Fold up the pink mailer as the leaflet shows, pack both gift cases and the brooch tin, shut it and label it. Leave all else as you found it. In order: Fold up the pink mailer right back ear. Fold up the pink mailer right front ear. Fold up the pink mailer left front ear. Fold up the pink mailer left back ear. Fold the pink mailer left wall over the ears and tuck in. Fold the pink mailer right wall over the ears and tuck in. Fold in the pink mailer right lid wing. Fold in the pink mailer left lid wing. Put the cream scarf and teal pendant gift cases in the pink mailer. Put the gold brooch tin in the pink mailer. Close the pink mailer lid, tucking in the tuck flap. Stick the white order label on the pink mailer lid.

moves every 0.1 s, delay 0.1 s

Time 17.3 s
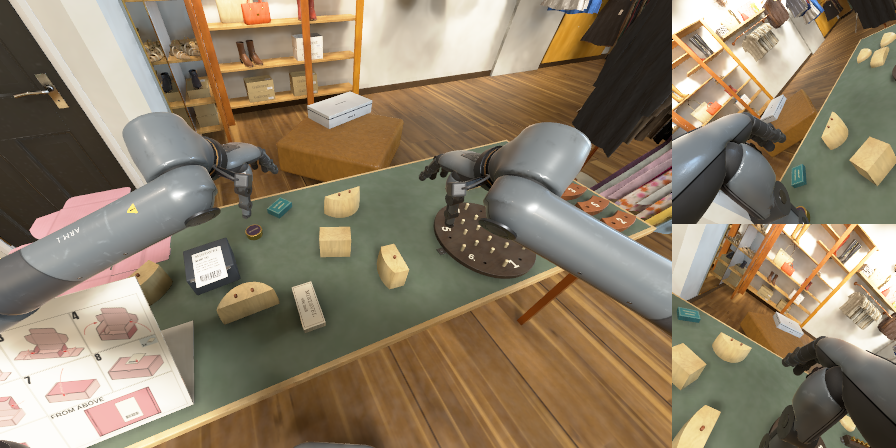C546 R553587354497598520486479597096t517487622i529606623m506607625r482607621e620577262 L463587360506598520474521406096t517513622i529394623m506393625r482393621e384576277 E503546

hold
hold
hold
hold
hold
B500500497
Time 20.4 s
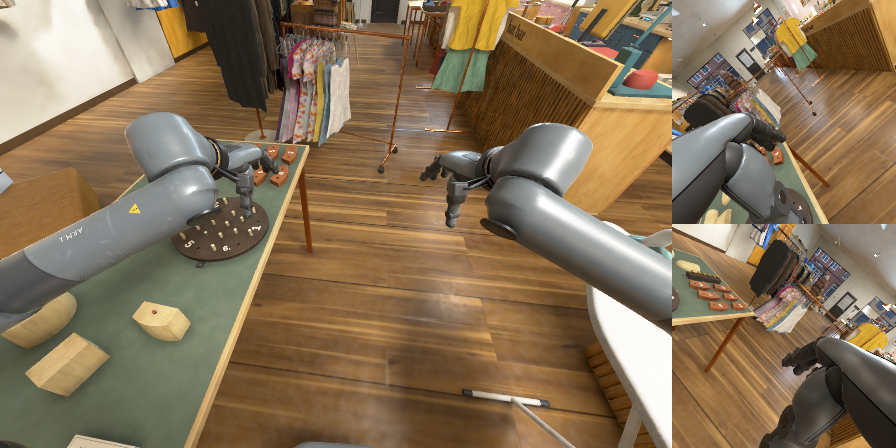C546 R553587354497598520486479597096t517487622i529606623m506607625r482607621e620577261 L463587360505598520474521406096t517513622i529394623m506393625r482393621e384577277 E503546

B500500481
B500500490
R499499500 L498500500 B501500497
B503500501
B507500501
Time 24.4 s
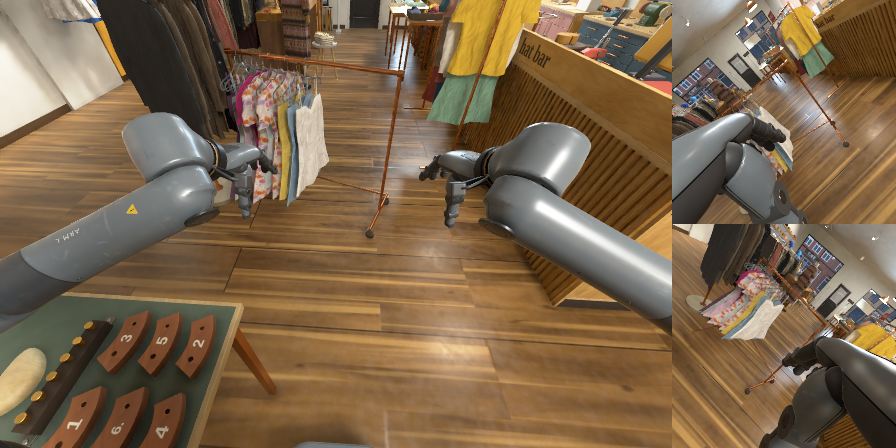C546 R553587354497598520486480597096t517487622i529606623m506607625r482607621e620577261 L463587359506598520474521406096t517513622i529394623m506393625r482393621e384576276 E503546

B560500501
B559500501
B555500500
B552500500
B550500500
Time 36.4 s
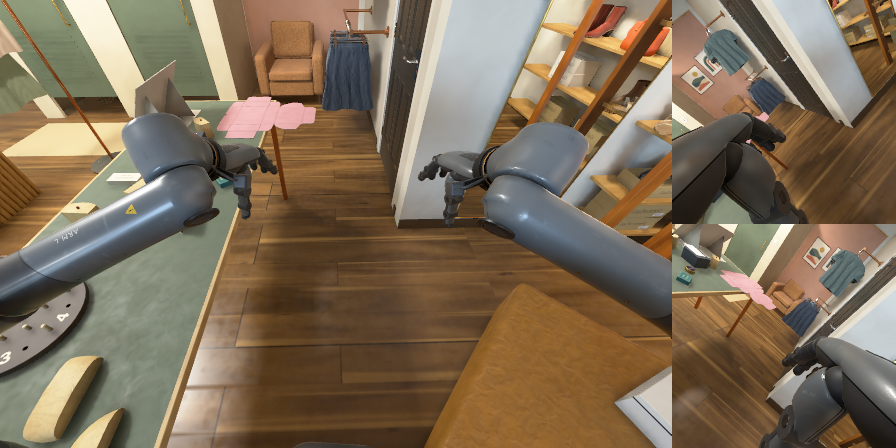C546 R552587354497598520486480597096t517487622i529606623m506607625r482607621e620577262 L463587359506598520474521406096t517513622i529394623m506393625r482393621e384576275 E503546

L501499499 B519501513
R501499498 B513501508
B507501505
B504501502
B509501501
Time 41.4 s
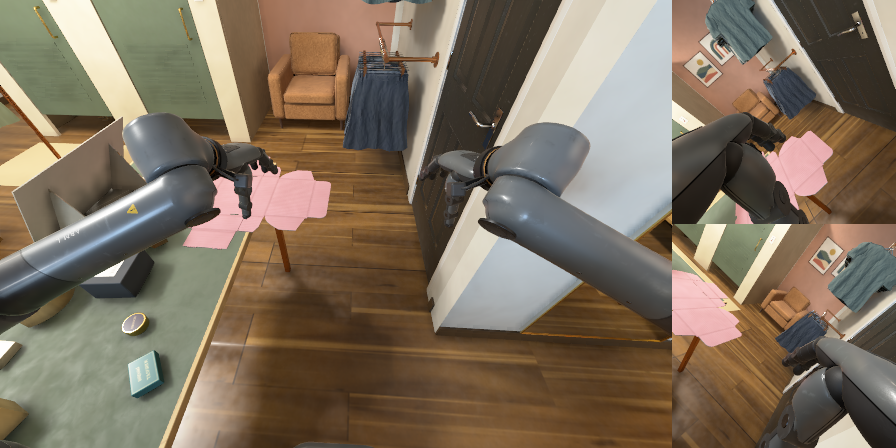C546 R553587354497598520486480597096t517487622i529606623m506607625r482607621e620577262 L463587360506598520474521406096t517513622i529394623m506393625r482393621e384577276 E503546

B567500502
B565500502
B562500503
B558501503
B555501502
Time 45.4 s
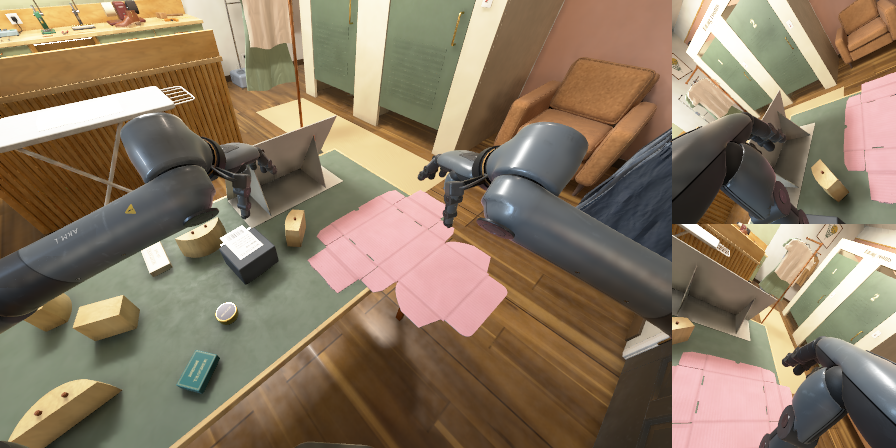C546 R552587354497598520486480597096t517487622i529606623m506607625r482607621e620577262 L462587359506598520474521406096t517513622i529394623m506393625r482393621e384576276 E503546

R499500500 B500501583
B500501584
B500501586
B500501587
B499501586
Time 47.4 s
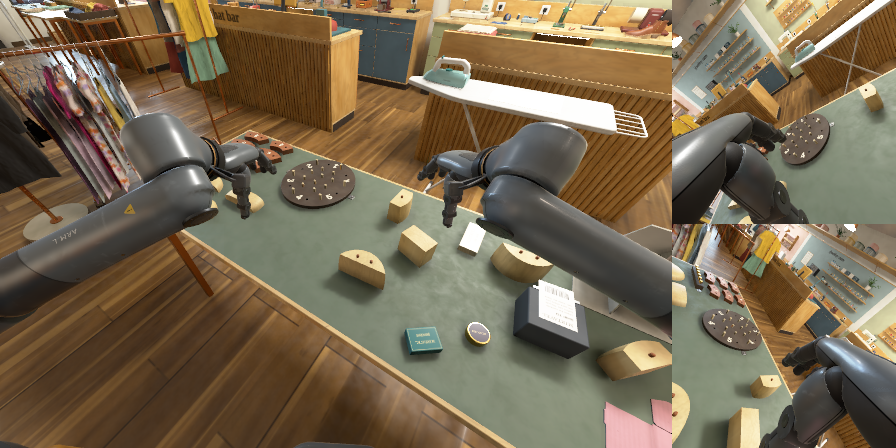C546 R552587354497598520486480597096t517487622i529606623m506607625r482607621e620577262 L462587359506598520474521406096t517513622i529394623m506393625r482393621e384576275 E503546

B499501573
B499501570
L501500500 B499501568
R501500499 B499501565
B499501561
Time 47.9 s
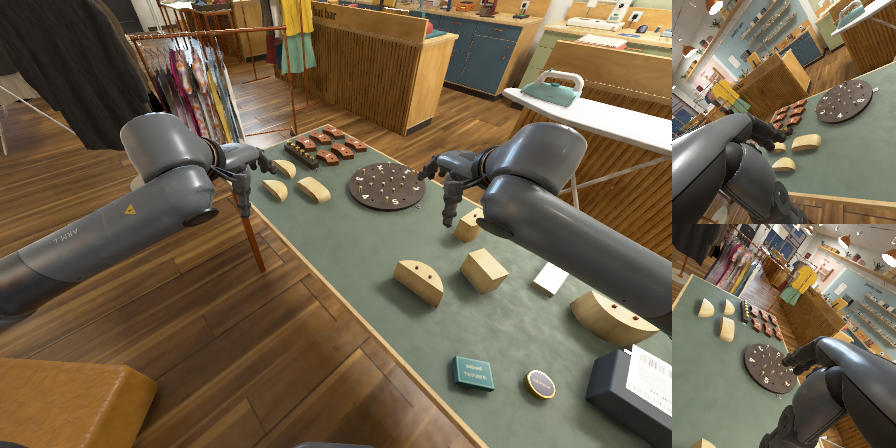C546 R552587354497598520486480597096t517487622i529606623m506607625r482607621e620577262 L463587359506598520474521406096t517513622i529394623m506393625r482393621e384576276 E503546

B500501558
B500501556
B499501553
B499502549
B499502546
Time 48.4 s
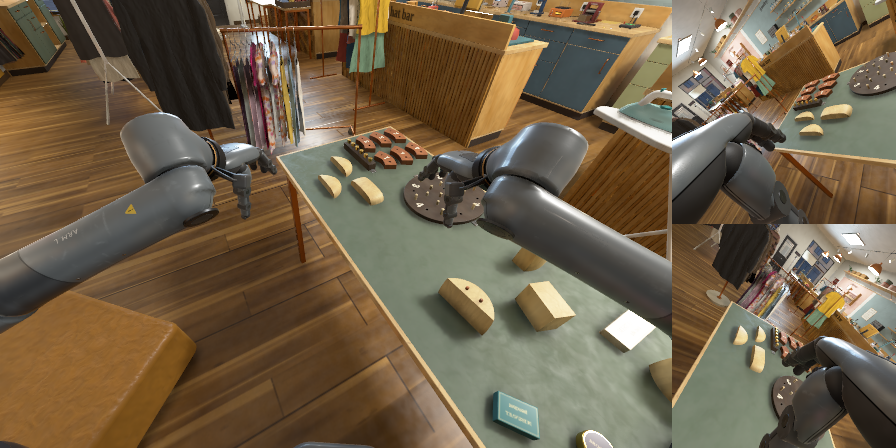C546 R552587354497598520486480597096t517487622i529606623m506607625r482607621e620577262 L463587359506598520474521406096t517513622i529394623m506393625r482393621e384576276 E503546

B499502542
R501500500 L501500500 B499502538
B499502535
B499502530
B499502527
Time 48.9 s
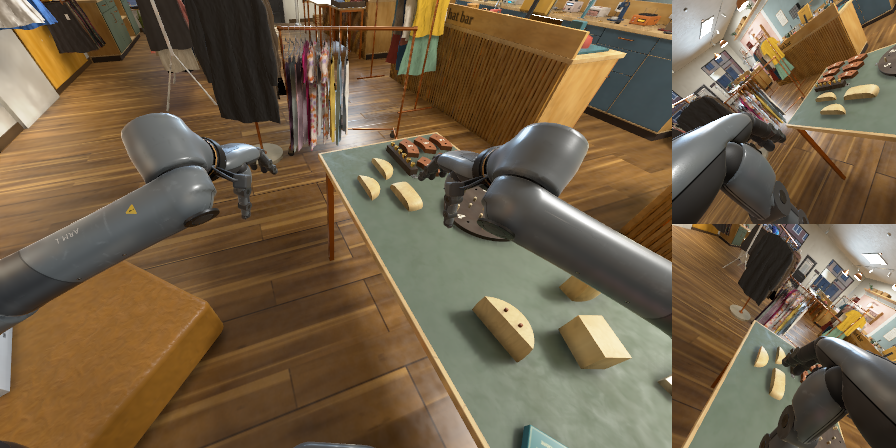C546 R552587354497598520486480597096t517487622i529606623m506607625r482607621e620577262 L463587360506598520474521406096t517513622i529394623m506393625r482393621e384577276 E503546

B499502524
B499502519
L501499500 B499502515
R502500499 L502500500 B499502511
B499502507
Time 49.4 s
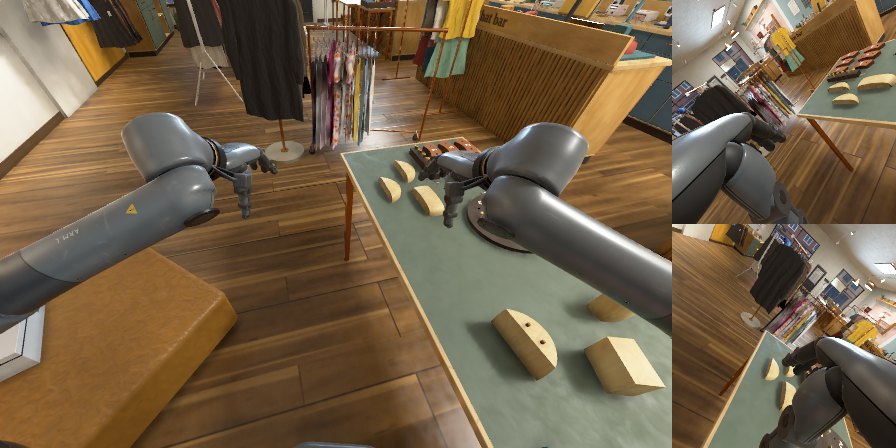C546 R553587354497598520486480597096t517487622i529606623m506607625r482607621e620577262 L463587360506598520474521406096t517513622i529394623m506393625r482393621e384577276 E503546

hold
hold
hold
B499500500
B494500500
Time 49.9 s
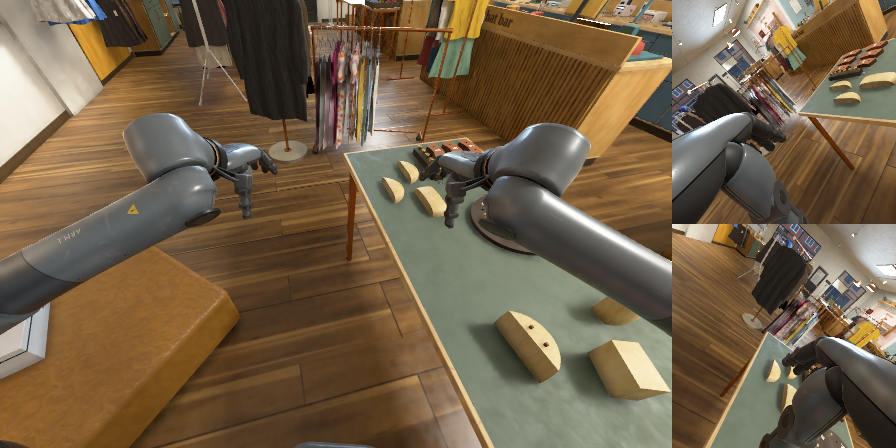C546 R553587354497598520486480597096t517487622i529606623m506607625r482607621e620577262 L463587360506598520474521406096t517513622i529394623m506393625r482393621e384577276 E503546

B486500500
B478500502
B471500507
B464499509
B457499509
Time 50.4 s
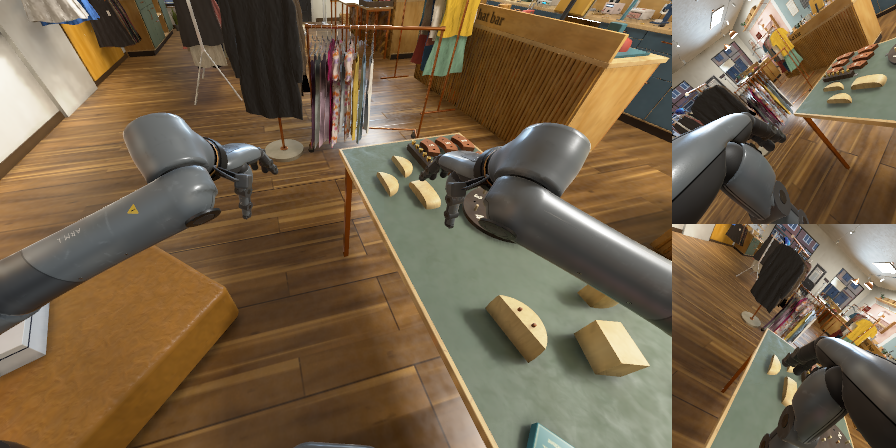C546 R553587354497598520486480597096t517487622i529606623m506607625r482607621e620577263 L463587360505598520474521406096t517513622i529394623m506393625r482393621e384577278 E503546

B452499508
B447498507
B442498507
B437498505
B434498502
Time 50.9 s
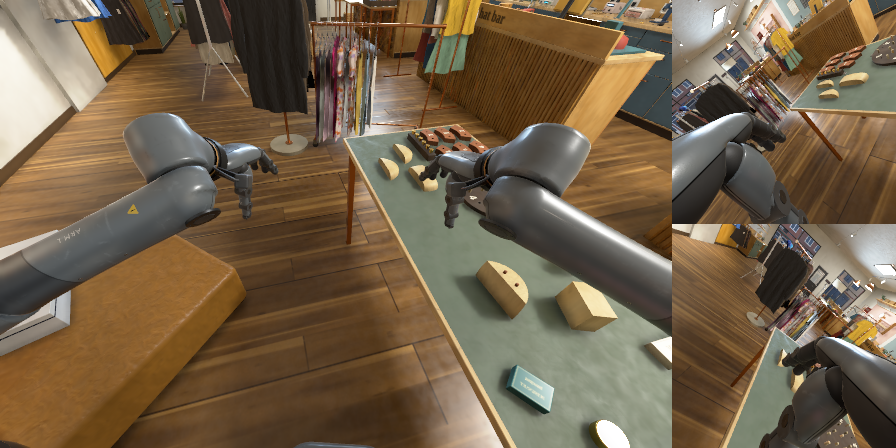C546 R553587354497598520486480597096t517487622i529606623m506607625r482607621e620577261 L463587359506598520474521406096t517513622i529394623m506393625r482393621e384577276 E503546

B432498501
B430498499
B430498498
B428499497
B429499496
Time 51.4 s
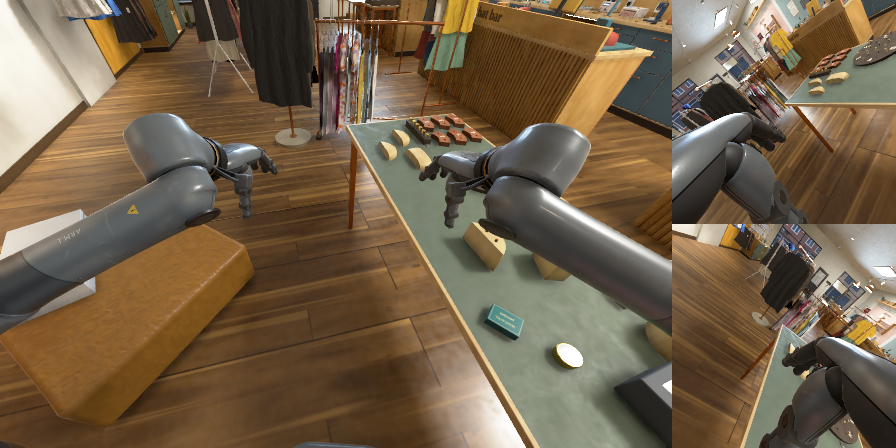C546 R553587354497598520486480597096t517487622i529606623m506607625r482607621e620577261 L463587359506598520474521406096t517513622i529394623m506393625r482393621e384577276 E503546

B432499497
B434499498
B436499497
B441499497
B446499497
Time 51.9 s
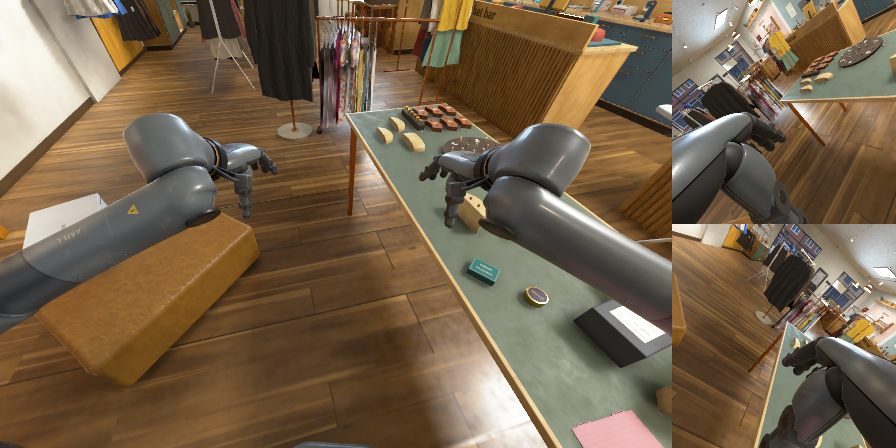C546 R553587354497598520486479597096t517487622i529606623m506607625r482607621e620577262 L463587360506598520474521406096t517513622i529394623m506393625r482393621e384577277 E503546

B451499497
B456500497
B463500497
B469500498
B477500499
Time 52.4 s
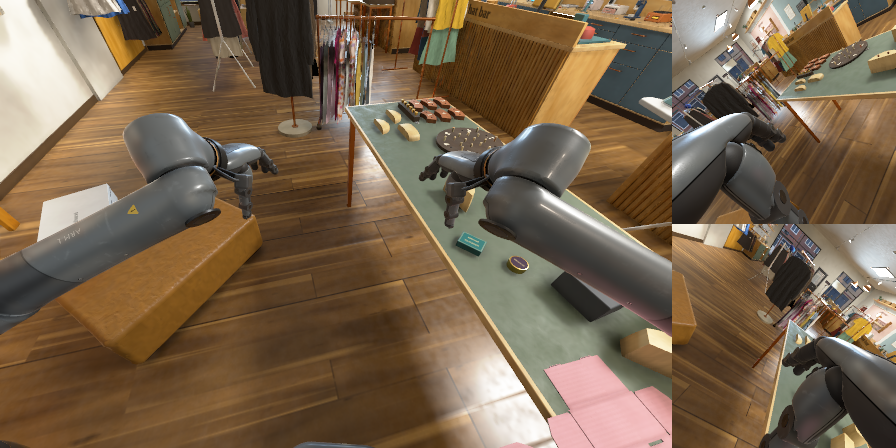C546 R553587354497598521486479597096t517487622i529606623m506607625r482607621e620577262 L463587360506598521474521406096t517513622i529394623m506393625r482393621e384577277 E503546

B484500499
B491500499
B498500498
B501500494
B501500488
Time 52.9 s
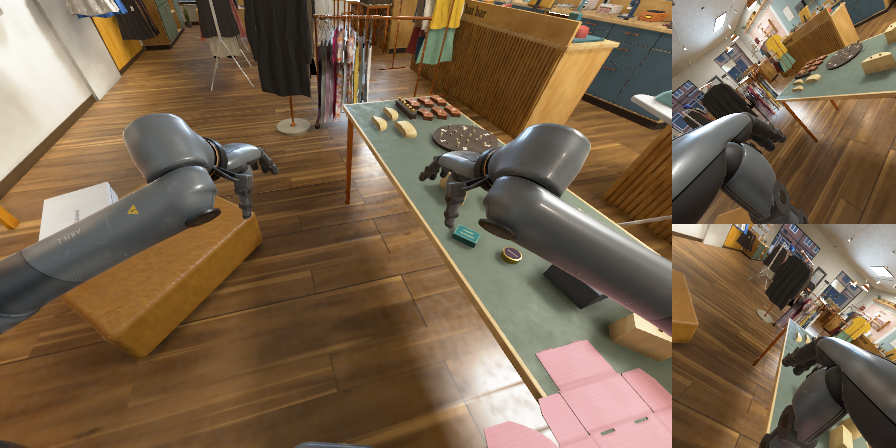C546 R553587354497598520486479597096t517487622i529606623m506607625r482607621e620577262 L463587360506598520474521406096t517513622i529394623m506393625r482393621e384577276 E503546

B500500480
R501499498 B499500471
L502499499 B499500463
B500500456
B500500450
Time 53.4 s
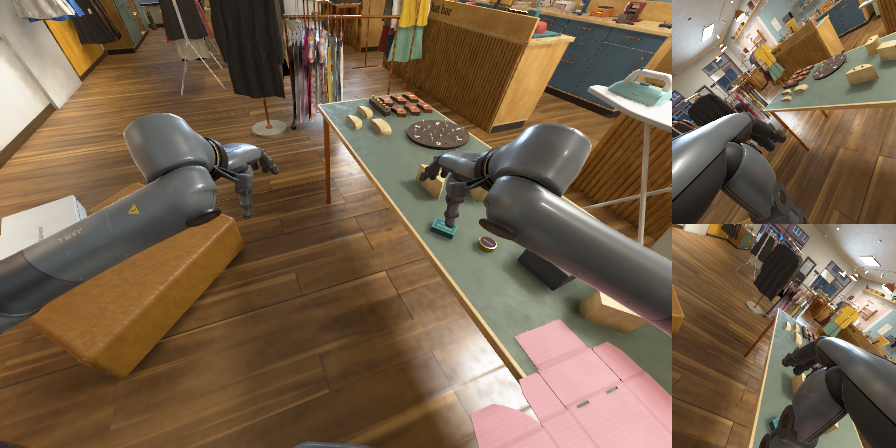C546 R553587354497598520486479597096t517487622i529606623m506607625r482607621e620577262 L463587360506598520474521406096t517513622i529394623m506393625r482393621e385577277 E503546

R501501501 B500500445
B500500439
R501499498 B500500433
L501499499 B500500429
B500500425
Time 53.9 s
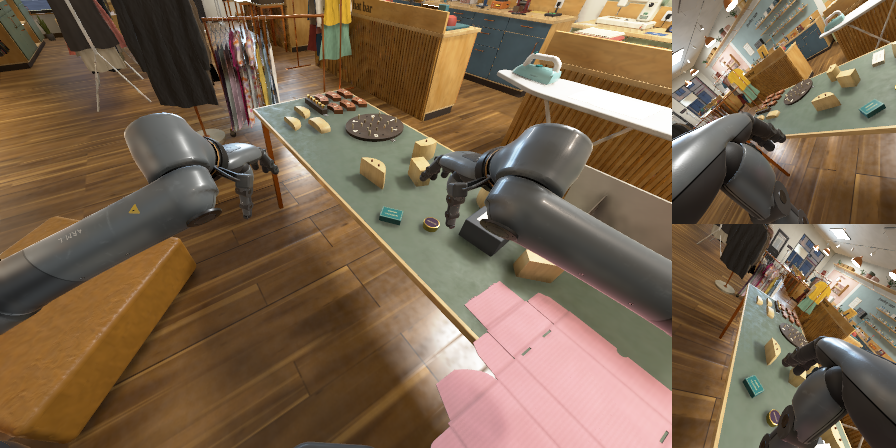C546 R553587353497598520486480597096t517487622i529606623m506607625r482607621e621577261 L463587360506598520474521406096t517513622i529394623m506393625r482393621e385577277 E503546

L501500500 B500500422
R500500500 B500500419
B500500418
B500500417
B500500416
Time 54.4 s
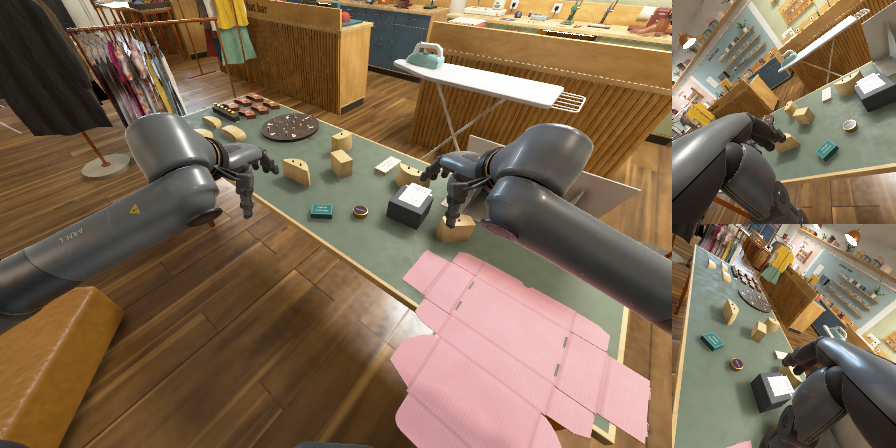C546 R553587353497598520486480597096t517487622i529606623m506607625r482607621e620577261 L464587360506598520474521406096t517513622i529394623m506393625r482393621e385577277 E503546

B499499415
B499499418
B500499419
B500499422
L500500500 B500499425
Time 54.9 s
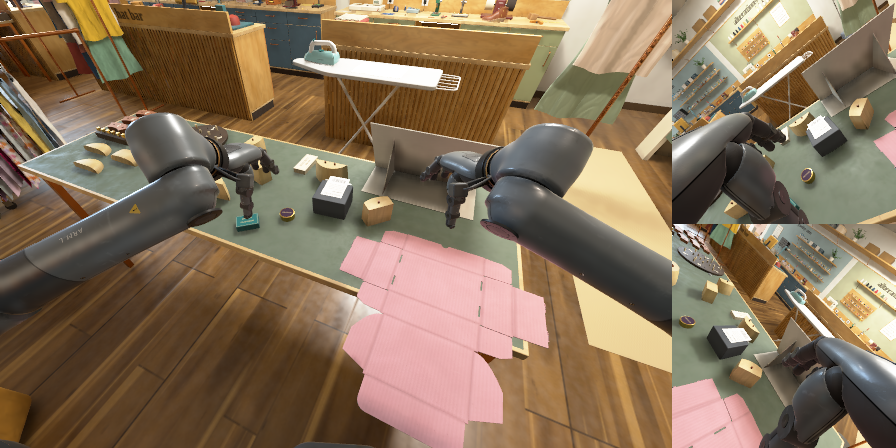C546 R553587354497598520486480597096t517487622i529606623m506607625r482607621e620577261 L464587360506598520474521406096t517513622i529394623m506393625r482393621e385577277 E503546

B500499429
B500499434
B499499439
B499499445
B500499451
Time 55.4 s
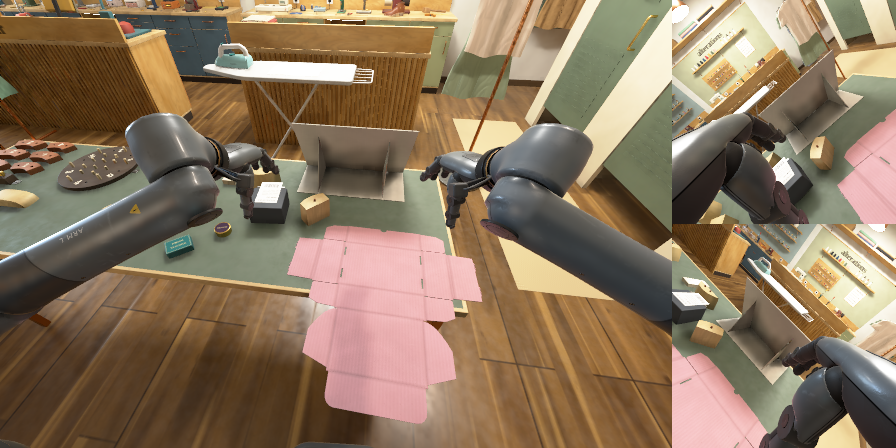C546 R553587354497598520486480597096t517487622i529606623m506607625r482607621e620577261 L464587360505598520474521406096t517513622i529394623m506393625r482393621e384577277 E503546

R499500500 B500499457
R499500501 L499500500 B499499464
B499499471
R499499499 L498500499 B500499478
B500499485
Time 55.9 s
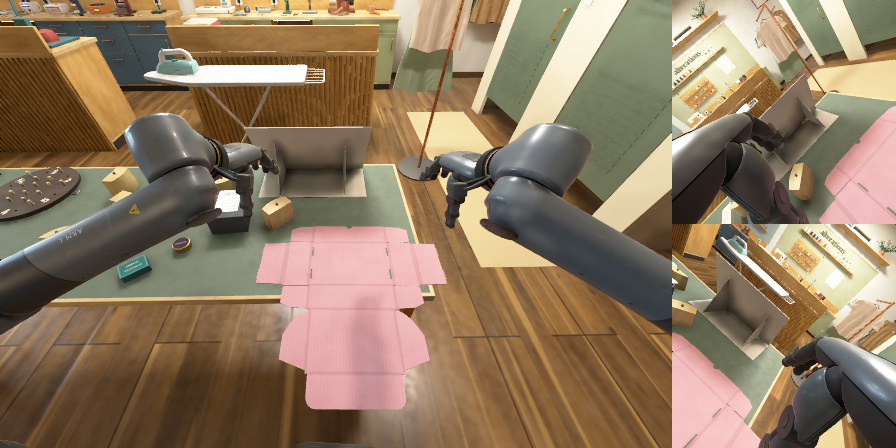C546 R553587354497598520486479597096t517487622i529606623m506607625r482607621e620577261 L463587360506598520474521406096t517513622i529394623m506393625r482393621e384577277 E503546

R498500501 L499500500 B500499494
hold
L499500500
hold
hold
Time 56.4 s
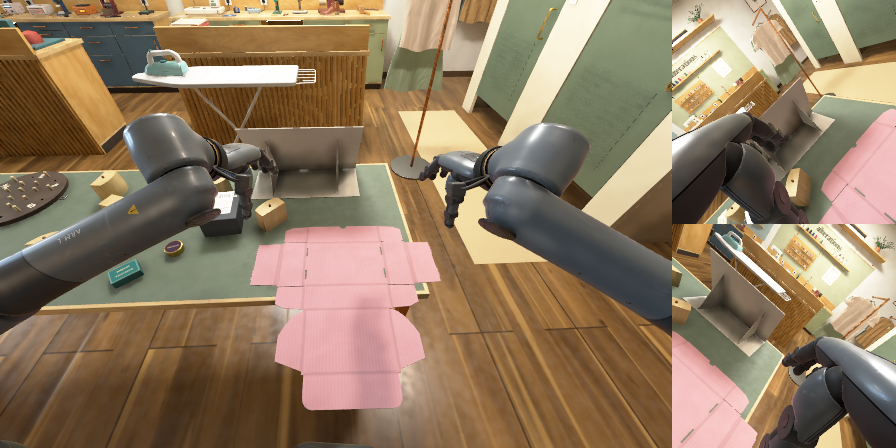C546 R553587354497598520486480597096t517487622i529606623m506607625r482607621e620577262 L463587360506598520474521406096t517513622i529394623m506393625r482393621e384577276 E503546

hold
hold
R500501500 L500501500 B500500500
R500507500e500507500 L500507500e500507500
R500515500e500515500 L500515500e500515500
R500520500e500520500 L500520500e500520500
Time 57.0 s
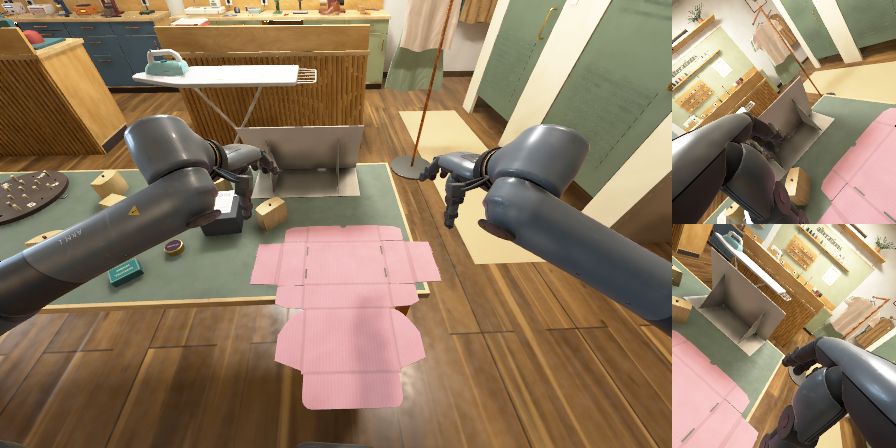C546 R553587354497598520486480597096t517487622i529606623m506607625r482607621e620577262 L463588360506598520474521406096t517513622i529394623m506393625r482393621e384577276 E503546

R500520500e500520500 L500520500e500520500
R500515500e500517501 L500515500e500517501
R500507500 L500507500
hold
hold
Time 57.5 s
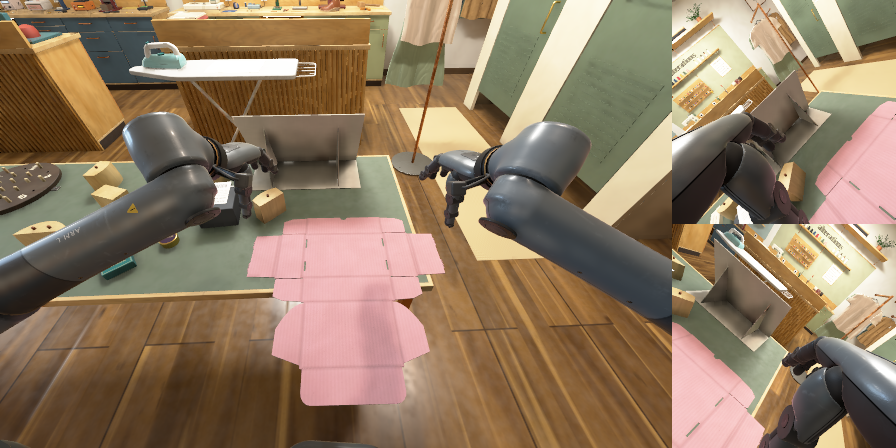C546 R553587354497598520486479597096t517487622i529606623m506607625r482607621e620577262 L463587360506598520474521406096t517513622i529394623m506393625r482393621e384577276 E503546

hold
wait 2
Lm500505500r500501500
Lm500529496r502518501
Lm500553478r504547491
Li500501500m500551461r505561462
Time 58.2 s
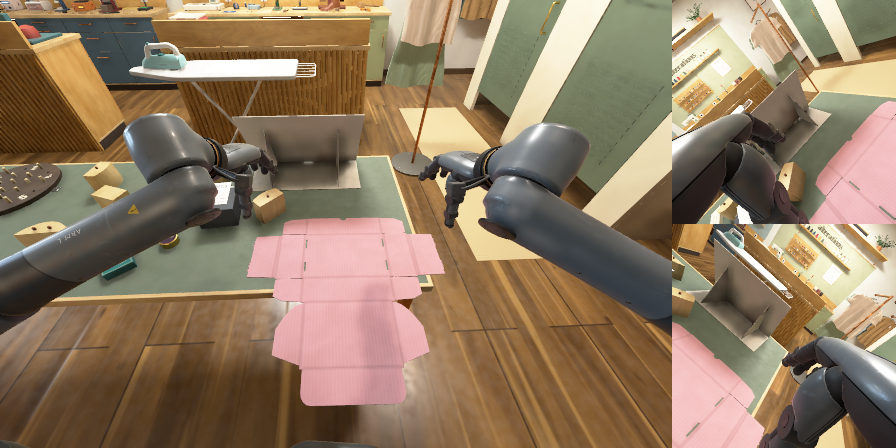C546 R553587354497598520486480597096t517487622i529606623m506607625r482607621e620577262 L463587360506598520474521406092t517513622i529394623m506414623r483406622e384577276 E503546

Lm500530457r503543447
hold
hold
Lr500500495
R499502500500499500500 L500501499500501500500t500498501i499506502
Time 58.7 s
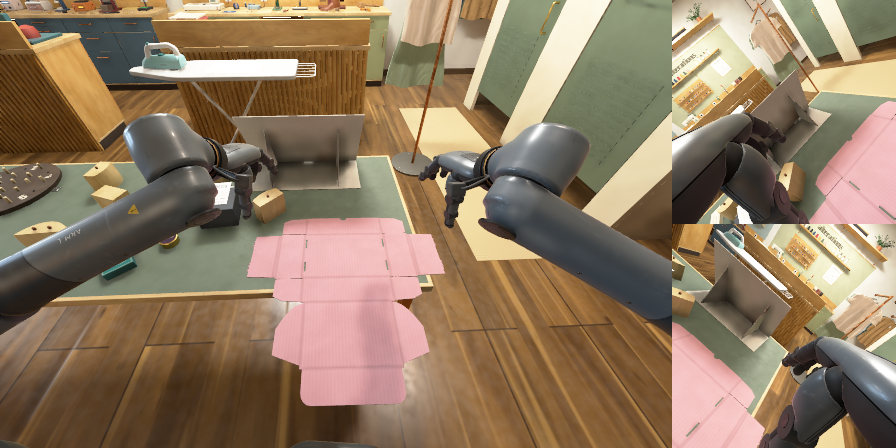C546 R553587354497598520486480597096t517487622i529606623m506607625r482607621e620577262 L463587360506598520474521406071t517513622i529395624m506456576r487460568e384577276 E503546

R490516505498493499500 L500510497500507500500t500493502i499513502
R479531512496486499500 L499519495499513501500t500489502i499515499
R473539515495483498500 L498525495499516501500t500490501i499511497
R472541515495482498500 L498526495499517501500t500489498i499509490
R473540515495482498500 L498526495499518501500t500490493i499511486
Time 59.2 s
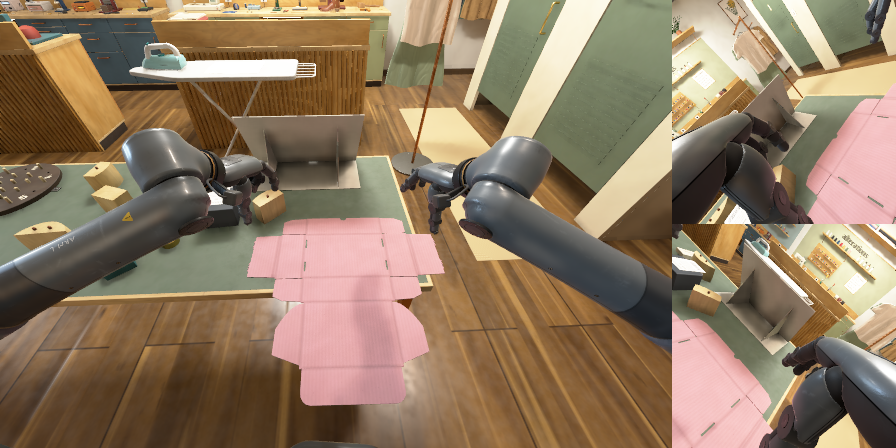C546 R544601359496599513466486593096t517487622i529606623m506607625r482607621e615582268 L463596357508598518455520413050t517501624i527413623m506456575r487460567e381577269 E503546

R473540515495482499500 L499525494499518501500t500489487i499510488
R473540515495481499500 L499525494499517501500t500489486i500503494
R473541515496481498500 L499525494499517501500t500492493i500498500
R473541515496482498500 L499525495499517500500t500497500i500505498m500500498r500500499
R474541514495483499500 L499525494499517500500t500501499i500502499m500500499r500500499
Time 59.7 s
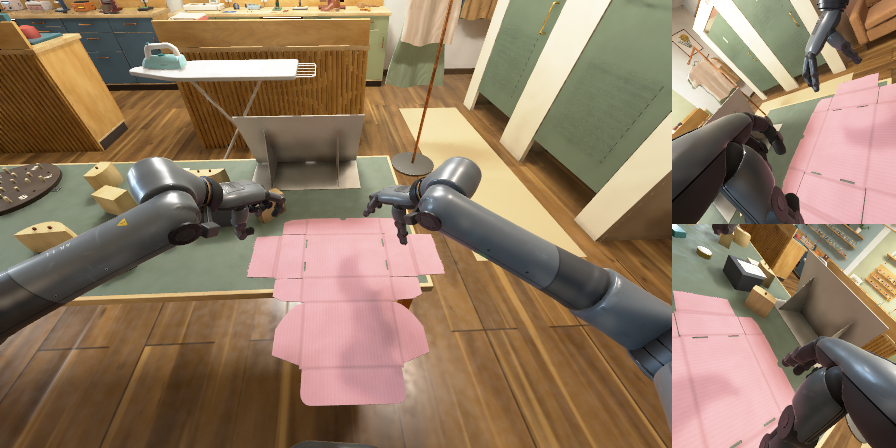C546 R530620366496600504438495578096t517487622i529606623m506607625r482607621e606586278 L462608354511598514431518430029t517485609i527423610m506456575r487460567e379576266 E503546

R481544511497487499500 L499526494499517501500t500500498
R488548506498492499500 L499525494499517501500t501493496i500504499m500500499r500500499
R494546502499496500500 L499525494499518501500t500498498i500500501m500500501r500500501
R499541501 L499524494499518501500i500499501r500500501
R501534500 L500524495499517501500
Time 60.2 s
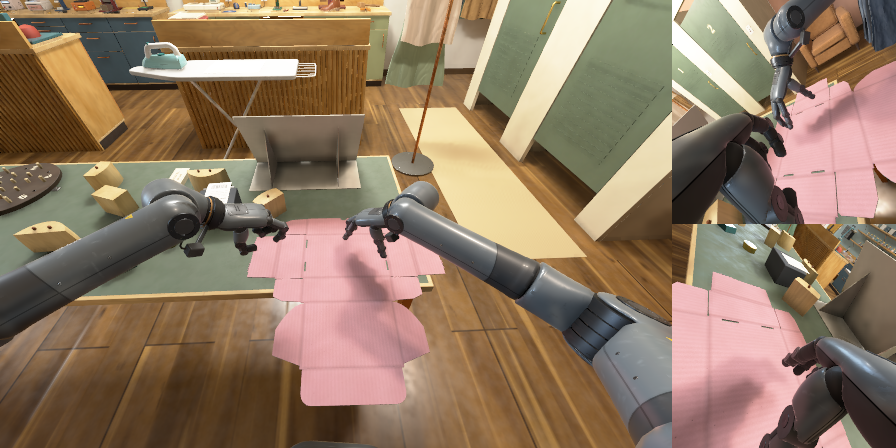C546 R521647371498600497423500564096t517487622i529606623m506607625r482607621e593593285 L462624351514599507411516458023t518481607i526427609m506456574r487460566e381579267 E503546

R500525499 L500525495499517501500i500499500
R500513500 L500529495499514501500
R502512499 L500535497499510501500
Rm500502501 L500543500499506500500
L500546502500502500500
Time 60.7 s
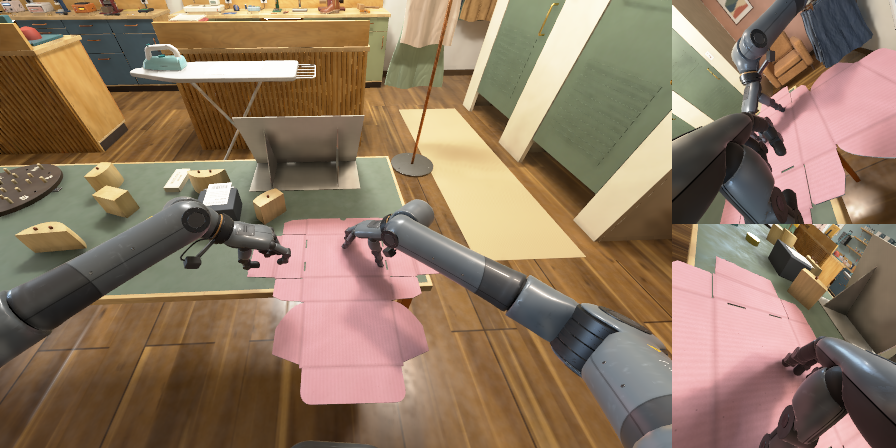C546 R521654372496600500423497564096t517487622i529606623m506606624r482607621e592596285 L462640349514599502403514482026t517483607i527425609m506456575r487460567e386587271 E503546

L500531502
L500511502
Rm500503501 L500502502
Rm500504502
hold
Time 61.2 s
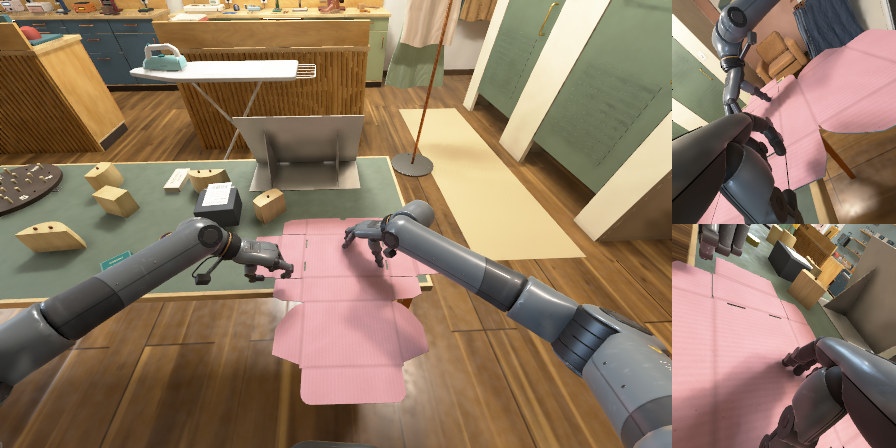C546 R521654372496600501423496564096t517487622i529606623m506606624r482607621e592596285 L462650348514599503403514483026t517483607i527425609m506456575r487460567e388590271 E503546

hold
Rt500501500m500505501 L500501503
L499502505
Rm500505500
Rm500505500
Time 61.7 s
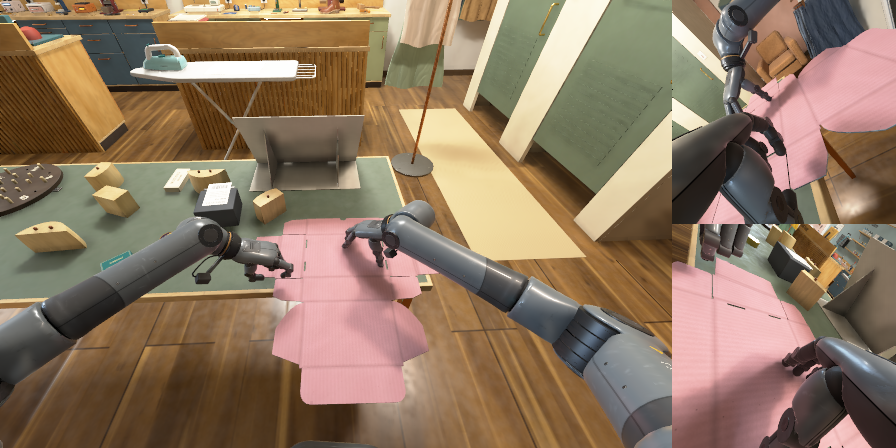C546 R521654372495600501423496564096t517487622i529606623m506606625r482607621e592596285 L462650349514599503403514482026t517483607i527425609m506456575r487460567e388590272 E503546

Rm500506500
hold
Rm500506499
hold
Rm500506499 L500505503
R500513500m500506500 L501514502
R500514500t500501500 L503521502
L502523503
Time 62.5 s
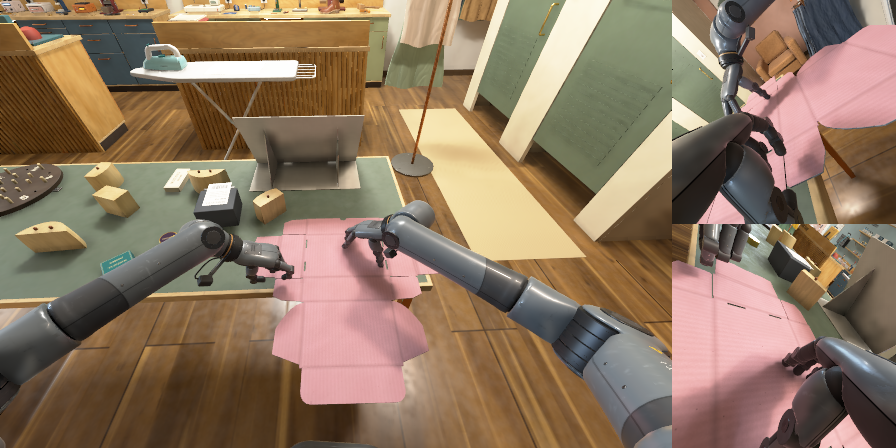C546 R521654372495600501423496564096t517487621i529606623m506607624r482607621e592596285 L462655349514599503403514482026t517483607i527425609m506456575r487460567e389592272 E503546

Rt500502500m500506500 L503520503
Rt500503500 L507512503
Rm500506500 L513508502e504502505
Rt501504501 L516508502t500500501
Rt501505502 L513508502
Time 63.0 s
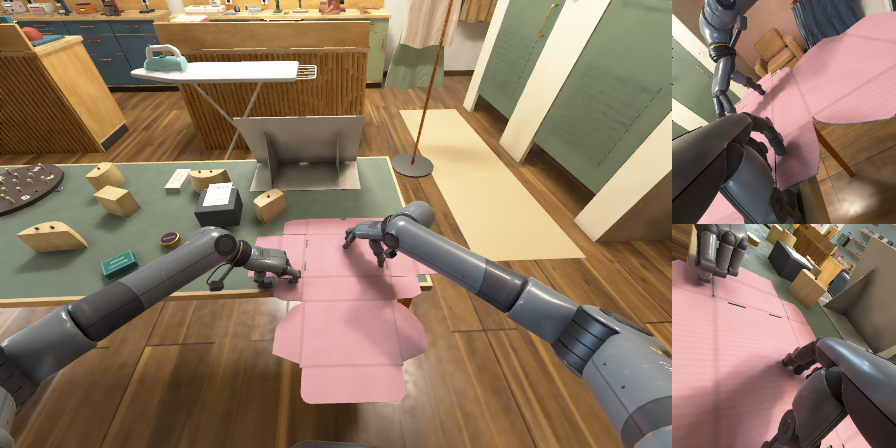C546 R521654372496600501423496564096t517487621i529606623m506608624r482607621e592596285 L466659350513599503402513483026t517483607i527425609m506456575r487460567e391594274 E503546

Rt501505501 L508508501
L506508501t500499501
Rt501504501m500506501
Lt501498501
R500514500m500505501 Lt501497501
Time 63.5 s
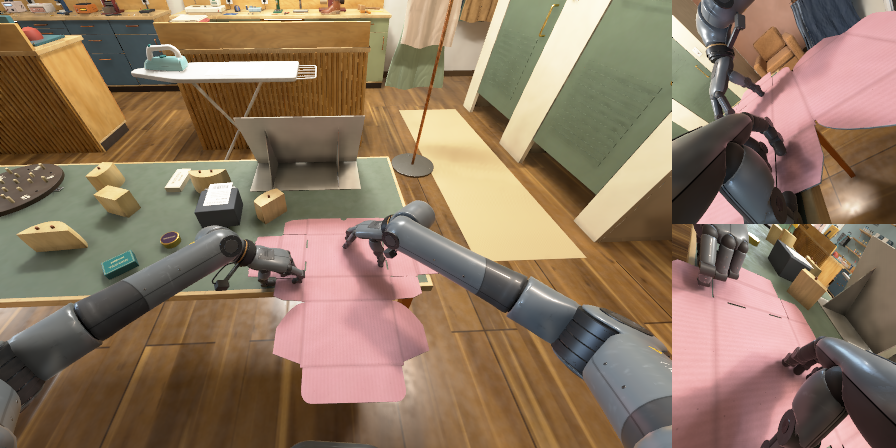C546 R521654373496600501423496564096t517489621i529606623m506607625r482607621e592596286 L468658350512599503402513483027t517484607i527425609m506456575r487460567e392594275 E503546

L504506502
L501501502
Rm500505500 L500496502t501496501
R500514500 L501491502t502496500
L503486502t502495499
L506484502
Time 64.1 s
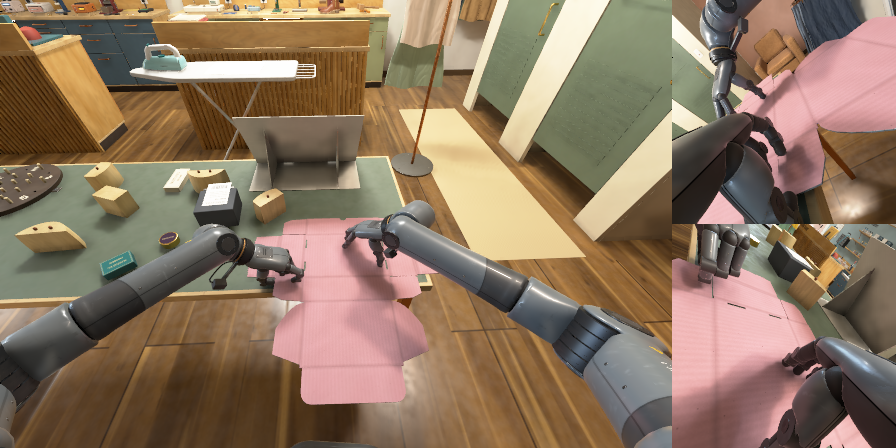C546 R521654372496600501423496564096t517489622i529606623m506608625r482607621e592596285 L468655349513599503402514483027t517484609i527425609m506456575r487460567e391593274 E503546

L509483502
L512484502
Rm500504499 L510489502t502494498
L506496502
L497505502500500497500t502494499
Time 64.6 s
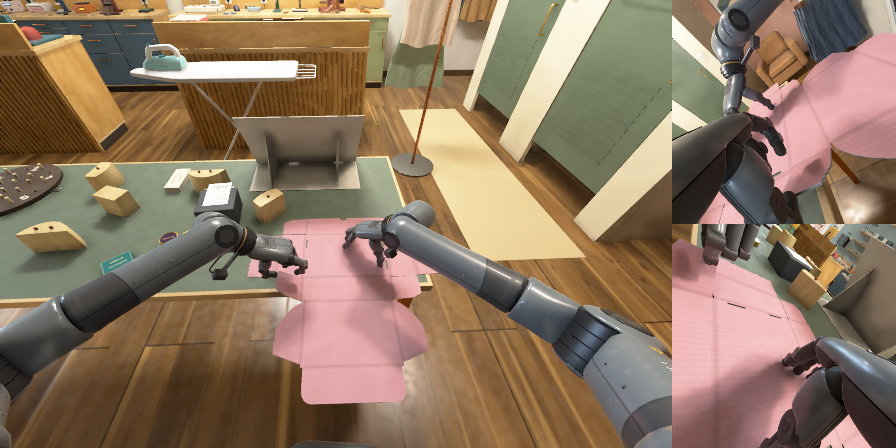C546 R521654372496600501423496564096t517489622i529606623m506608624r482607621e592596285 L471647349513599503402514483026t517483608i527425609m506456575r487460567e390591275 E503546

R500514500 L484516501501500490500
L479523501502500486500
Rm500504501 L485524502502500487500t500499500
L499518503501500490500t499503501
L516509503t499504501
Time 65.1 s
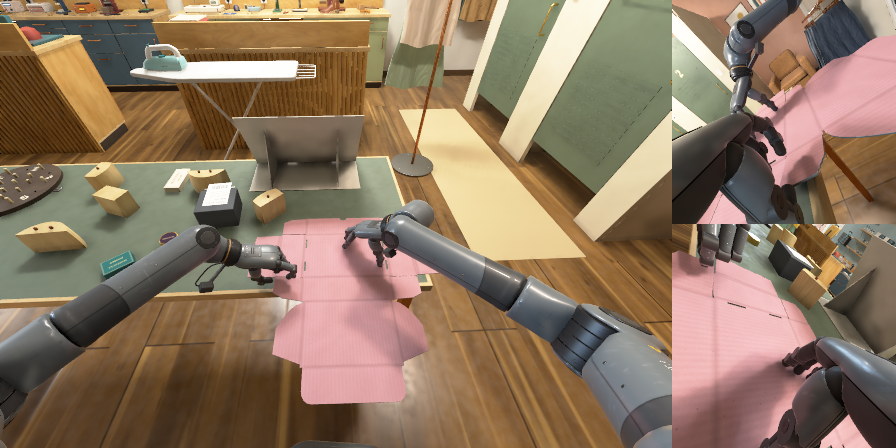C546 R521654372496600501423497564096t517489622i529606623m506607624r482607621e592596285 L466655349531595506407532483021t518478607i527425609m506456575r487460567e391597269 E503546

Rm500504501 L525498503500500499500
L524486503500500498500
L522480503500500497500
L522480503500499497500
L525485503500500497500t500500499e502499507
